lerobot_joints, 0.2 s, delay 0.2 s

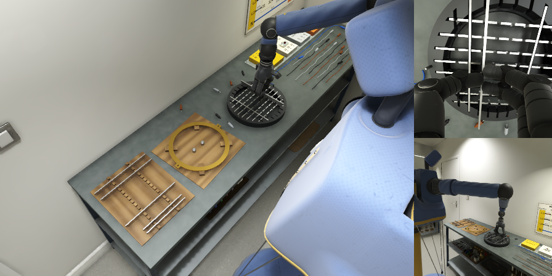R joints 92 71 -113 107 -70 -5 37, 611 -546 70, -3 0 -100, 3 100 0, 0, tips 0 -11 159, 15 9 160, -15 9 160. Torso joints 793. Camera 45 555 1233, 40 -47 -79, -76 -65 0
{"j1.pos": 91.7, "j2.pos": 70.9, "j3.pos": -113.5, "j4.pos": 106.9, "j5.pos": -70.3, "j6.pos": -5.0, "j7.pos": 36.9, "grip.pos": 0, "thumb_x.pos": 0.0, "thumb_y.pos": -10.7, "thumb_z.pos": 158.6, "index_x.pos": 15.2, "index_y.pos": 8.8, "index_z.pos": 159.9, "middle_x.pos": -15.2, "middle_y.pos": 8.7, "middle_z.pos": 160.2, "t1.pos": 793.1}

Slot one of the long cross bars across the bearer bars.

{"j1.pos": 91.1, "j2.pos": 70.9, "j3.pos": -113.6, "j4.pos": 106.8, "j5.pos": -69.8, "j6.pos": -5.9, "j7.pos": 37.1, "grip.pos": 0, "thumb_x.pos": 0.0, "thumb_y.pos": -3.0, "thumb_z.pos": 153.5, "index_x.pos": 15.2, "index_y.pos": 4.6, "index_z.pos": 157.6, "middle_x.pos": -15.2, "middle_y.pos": 2.9, "middle_z.pos": 156.9, "t1.pos": 793.2}
